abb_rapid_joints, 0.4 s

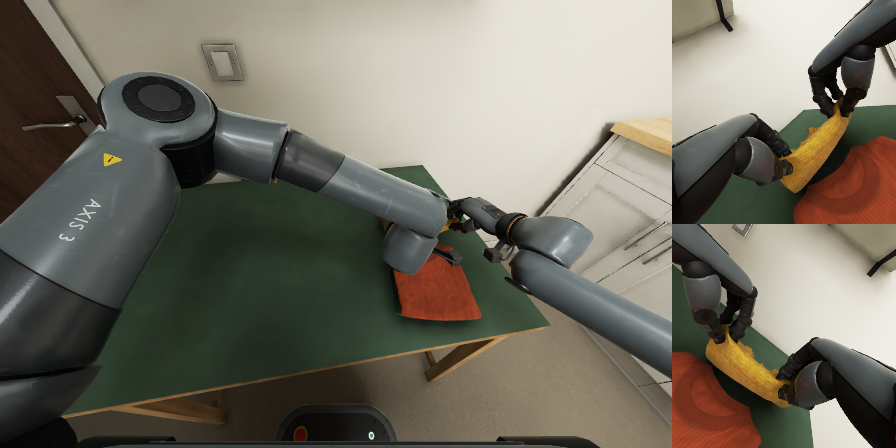R joints -17 78 -2 131 32 -28 45, 537 -300 99, 40 14 -91, 87 24 42, 2, tips 12 46 122, 25 61 125, 6 69 124, -14 59 121. L joints 109 20 -97 97 -140 69 -70, 528 -175 98, 40 -13 -91, -89 18 -42, 4, tips 17 -45 123, 25 -63 126, 6 -67 124, -13 -57 121. Torso joints 524. Base. Head 0 46. Camera 132 0 520, 70 0 -72, 0 -100 0
T_ROB_R: MoveAbsJ [-17.2,77.9,-2.3,131.1,31.8,-27.6,45.1], vmax, fine, tool0;
T_ROB_R: g_MoveTo 2.3;
T_ROB_R: Set_thumb [12.3,46.1,122.3];
T_ROB_R: Set_index [24.8,61.3,125.3];
T_ROB_R: Set_middle [5.6,68.5,124.3];
T_ROB_R: Set_ring [-13.6,58.6,120.5];
T_ROB_L: MoveAbsJ [108.9,20.3,-96.5,97.3,-140.2,68.8,-69.6], vmax, fine, tool0;
T_ROB_L: g_MoveTo 3.6;
T_ROB_L: Set_thumb [16.8,-44.7,123.1];
T_ROB_L: Set_index [24.9,-62.5,126.3];
T_ROB_L: Set_middle [5.6,-67.2,123.7];
T_ROB_L: Set_ring [-13.5,-57.1,121.0];
Set_torso [524.3];
Set_base [0.0,0.0,0.0];
Set_head [0.0,45.8];

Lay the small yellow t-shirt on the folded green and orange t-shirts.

T_ROB_R: g_MoveTo 0.0;
T_ROB_R: Set_thumb [20.3,71.8,109.5];
T_ROB_R: Set_index [22.9,43.1,118.3];
T_ROB_R: Set_middle [5.6,60.9,121.7];
T_ROB_R: Set_ring [-13.7,58.5,120.5];
T_ROB_L: MoveAbsJ [109.0,20.5,-96.6,97.5,-140.2,68.7,-69.7], vmax, fine, tool0;
T_ROB_L: g_MoveTo 0.4;
T_ROB_L: Set_thumb [21.0,-71.8,109.4];
T_ROB_L: Set_index [22.8,-40.1,117.7];
T_ROB_L: Set_middle [5.6,-61.3,122.2];
T_ROB_L: Set_ring [-13.6,-57.4,121.1];
Set_base [-11.6,0.0,0.0];
Set_head [-0.1,45.8];
